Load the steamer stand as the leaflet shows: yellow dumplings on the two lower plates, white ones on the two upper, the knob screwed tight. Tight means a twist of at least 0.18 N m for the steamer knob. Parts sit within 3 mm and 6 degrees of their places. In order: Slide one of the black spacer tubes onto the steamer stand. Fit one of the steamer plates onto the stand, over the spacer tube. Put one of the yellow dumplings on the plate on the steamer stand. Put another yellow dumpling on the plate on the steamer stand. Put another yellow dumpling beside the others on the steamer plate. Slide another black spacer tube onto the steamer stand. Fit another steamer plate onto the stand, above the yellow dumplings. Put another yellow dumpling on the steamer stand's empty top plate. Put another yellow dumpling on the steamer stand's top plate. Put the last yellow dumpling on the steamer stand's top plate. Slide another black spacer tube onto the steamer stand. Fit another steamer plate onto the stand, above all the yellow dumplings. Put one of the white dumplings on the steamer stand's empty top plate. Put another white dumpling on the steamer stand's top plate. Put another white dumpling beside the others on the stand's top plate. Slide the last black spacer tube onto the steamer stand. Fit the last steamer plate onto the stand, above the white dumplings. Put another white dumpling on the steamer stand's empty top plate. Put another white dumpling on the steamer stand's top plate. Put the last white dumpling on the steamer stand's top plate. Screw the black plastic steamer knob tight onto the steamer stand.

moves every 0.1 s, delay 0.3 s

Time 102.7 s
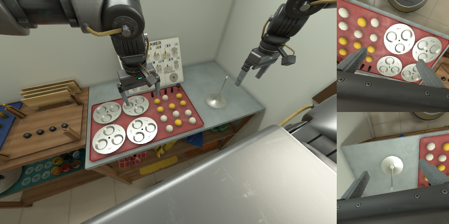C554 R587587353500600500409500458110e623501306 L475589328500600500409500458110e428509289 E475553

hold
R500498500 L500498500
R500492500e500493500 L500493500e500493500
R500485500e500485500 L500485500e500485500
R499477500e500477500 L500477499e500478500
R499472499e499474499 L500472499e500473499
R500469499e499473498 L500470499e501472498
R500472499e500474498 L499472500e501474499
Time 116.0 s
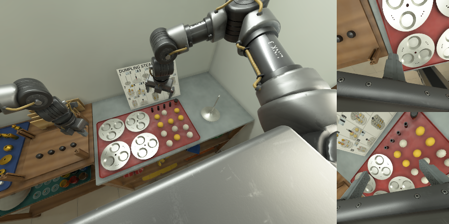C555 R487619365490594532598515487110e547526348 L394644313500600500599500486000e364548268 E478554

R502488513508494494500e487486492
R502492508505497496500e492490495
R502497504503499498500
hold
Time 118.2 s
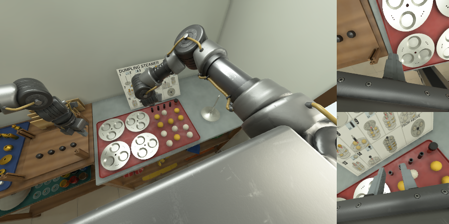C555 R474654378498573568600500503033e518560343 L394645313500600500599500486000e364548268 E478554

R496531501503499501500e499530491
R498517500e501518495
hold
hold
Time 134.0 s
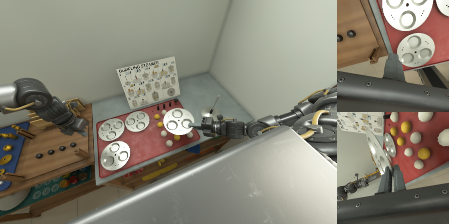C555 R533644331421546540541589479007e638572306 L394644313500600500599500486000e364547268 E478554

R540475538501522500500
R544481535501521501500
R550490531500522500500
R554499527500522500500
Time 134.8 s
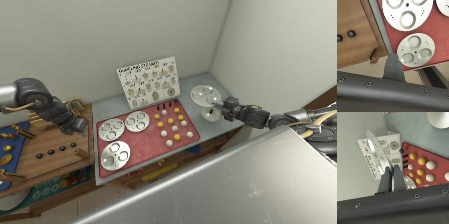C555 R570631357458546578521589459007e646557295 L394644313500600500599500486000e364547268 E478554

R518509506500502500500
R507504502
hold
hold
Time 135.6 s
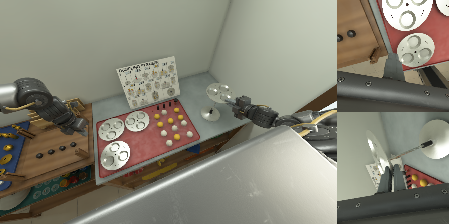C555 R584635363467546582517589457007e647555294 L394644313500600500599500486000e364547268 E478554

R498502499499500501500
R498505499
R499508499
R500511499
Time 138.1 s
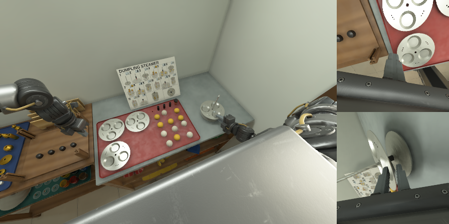C555 R584676362467547582516588456022e632588306 L394644313500600500599500486000e364547268 E478554

R507489482
R510481474
R507475473499499499500
R488479480495496497500
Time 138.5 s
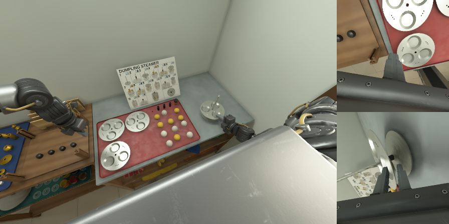C555 R585675360467547582516588456019e634586304 L394644313500600500599500486000e364547268 E478554

R466488489491491494500
R449496497488488492500e498485512
R445501499486487490500
R444503500486487490500
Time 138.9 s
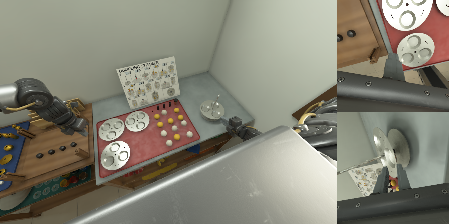C554 R584667352466551579520586453019e638578303 L394644313500600500599500486000e364547269 E478554

R445503499486487490500
R445502499486487491500
R446502499485487491500
R446503499485488490500e464499544
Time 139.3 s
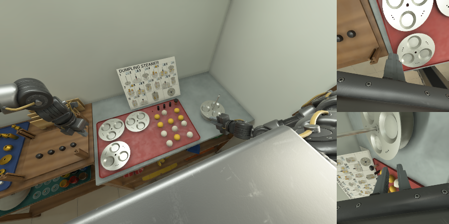C555 R564668351461568563538574444019e635575309 L394644313500600500599500486000e365547268 E478554

R446502499485488490500e453499550
R447502500486487489500e443497553
R447502500485487489500e437497551
R448502499485488489500e429495548
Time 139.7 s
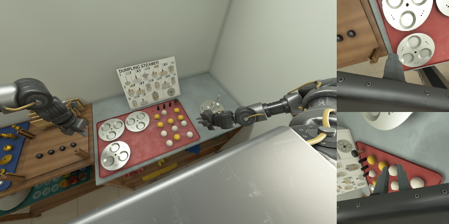C555 R540668350462583540558555440019e623576324 L394644313500600500599500486000e364547268 E478554

R447501499485488490500e426494542
R448501499486488490500e423491536
R448501499486488490500e422494528
R448500498486488489500
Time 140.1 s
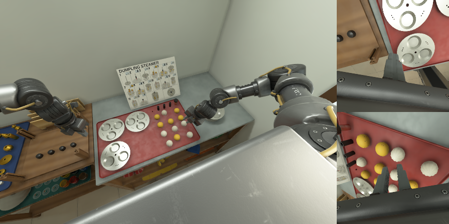C555 R523669350468592521572538442019e598574341 L394644313500600500599500486000e364547268 E478554

R448500498486488490500
R448502499486488490500
R452507499487488491500
R464513499490491493500
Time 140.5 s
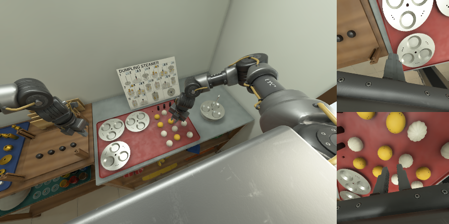C555 R504670350479598500584518449019e569572350 L394644313500600500599500486000e364547268 E478554

R478518499494495496500
R492514500498498498500
hold
hold
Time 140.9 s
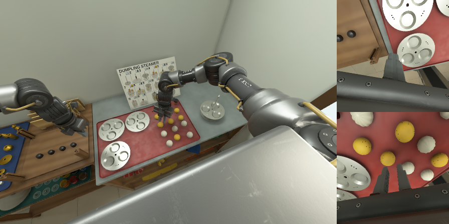C555 R487674349491598481592500460019e545575349 L395645313500600500599500486000e365547268 E478554

R500500500
hold
R499500500500500500533
hold
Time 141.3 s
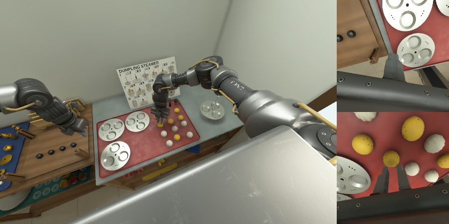C555 R486675349492598481592500461019e542576348 L394644313500600500599500486000e364547268 E478554

R501500500
hold
hold
hold
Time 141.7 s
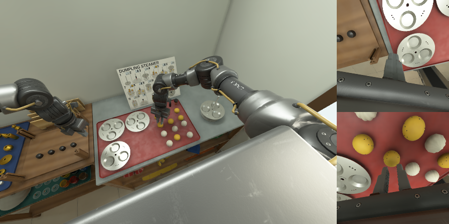C555 R486676349492598481592500461033e542576348 L394644313500600500599500486000e364547268 E478554

R500505500
R500514501
R500521501
R500523502
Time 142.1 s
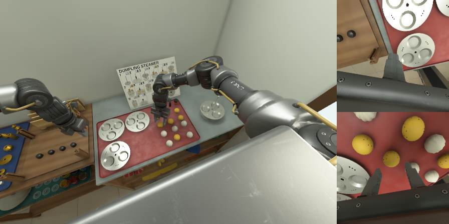C555 R486676349492598481592500461052e542576348 L394644313500600500599500486000e365547268 E478554

R500518501
R500510500
hold
hold
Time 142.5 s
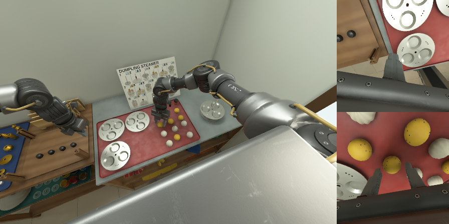C555 R486684350492598481592500461052e539581346 L394644313500600500599500486000e364547268 E478554

hold
R500500501500500500484
hold
R500500500
hold
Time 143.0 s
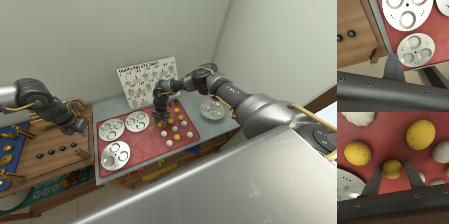C555 R486685350492598481592500461052e539582346 L394644313500600500599500486000e364547268 E478554

hold
hold
R500492500500500500494
R500479500
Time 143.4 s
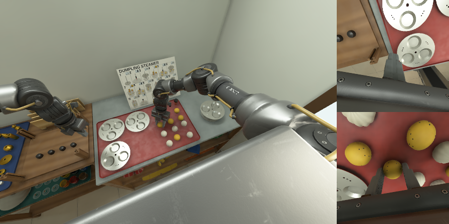C555 R486685350492598481592500461040e539582346 L394644313500600500599500486000e364547268 E478554

R506466504
R516460510e522469512
R524464515
R527476517
R521489513
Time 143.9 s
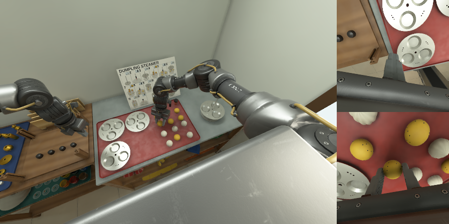C555 R488674352492598481592500461040e544575349 L394644313500600500599500486000e365547268 E478554

R512497508
hold
hold
hold
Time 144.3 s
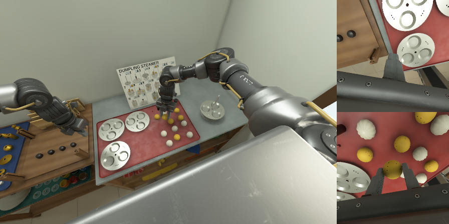C555 R496668357492598481592500461040e551569351 L394644313500600500599500486000e364547268 E478554

R509497505
R520494512
R535490523
R544488528
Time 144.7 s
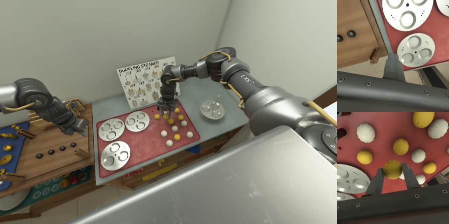C555 R496668357492598481592500461040e552569351 L394644313500600500599500486000e365547268 E478554

R550486532
R551485532
R551486533
R550485533
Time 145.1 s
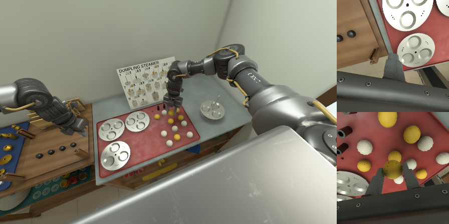C555 R509664365492598481592500461040e563565352 L394644313500600500599500486000e364547268 E478554

R551486533
R550486532e513485499
R552488529e512488498
R554490526
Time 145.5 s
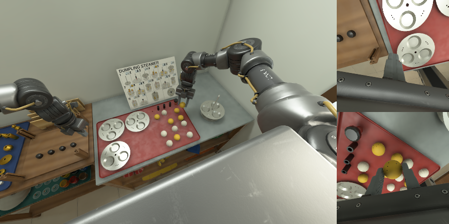C555 R529659378492598481592500461040e572560352 L394644313500600500599500486000e364547268 E478554

R557494518
R559499511
R560504500
R560509493
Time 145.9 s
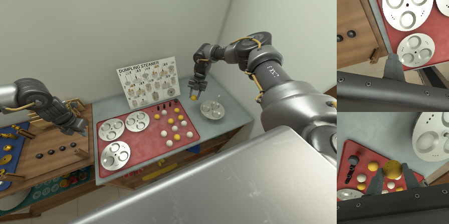C555 R551654390492598481592500461040e577557351 L394644313500600500599500486000e365547268 E478554

R558513487
R555518486
R540528488
R524537493
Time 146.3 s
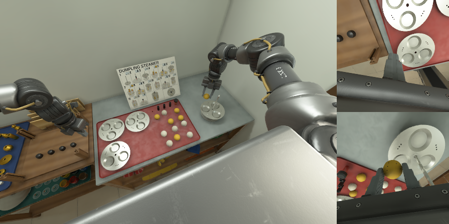C555 R571656389492598481592500461040e589558347 L394644313500600500599500486000e364547268 E478554

R509534497
R503524500
R500512500
hold
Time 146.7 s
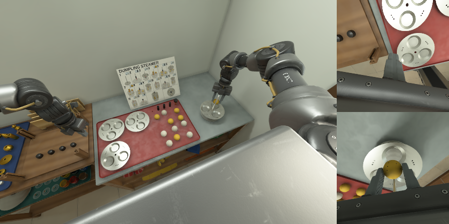C555 R585669385492598480592500461040e593566345 L394644313500600500599500486000e364547268 E478554

hold
R500499500
hold
hold
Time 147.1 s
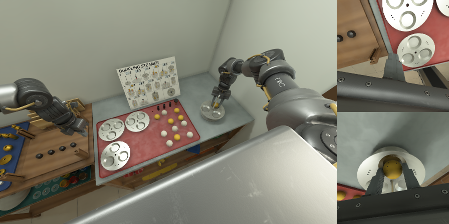C555 R585672385492598481592500461040e592568345 L394644313500600500599500486000e364547268 E478554

hold
R500499500
hold
hold
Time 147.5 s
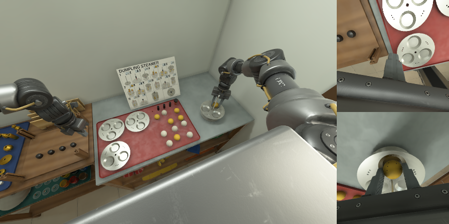C555 R585672385492598481592500461040e592568345 L394644313500600500599500486000e364547268 E478554

hold
R500500501
R500500502
hold
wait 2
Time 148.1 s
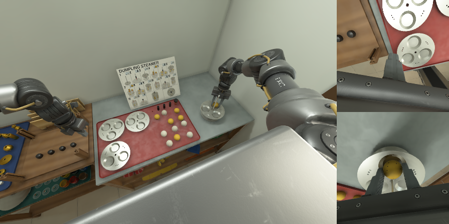C555 R585672385492598481592500461040e591568345 L394644313500600500599500486000e364547268 E478554

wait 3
R501499499
hold
hold
R500500500
hold
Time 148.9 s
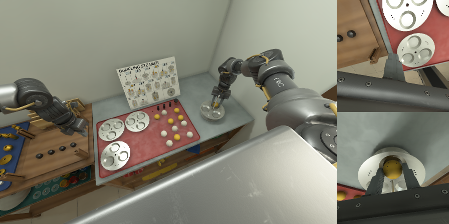C555 R586672385492598481592500461040e591568345 L394644313500600500599500486000e364547268 E478554

R500500500500500500515
R500500500500500500512
hold
hold
R500498500
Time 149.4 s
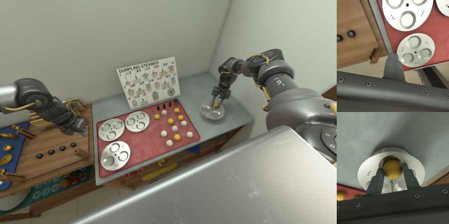C555 R586672386492598481592500461052e591569345 L394644313500600500599500486000e364547268 E478554

R499487500
R497476502501500500500
R483474511502499500500
R467481521504498499500
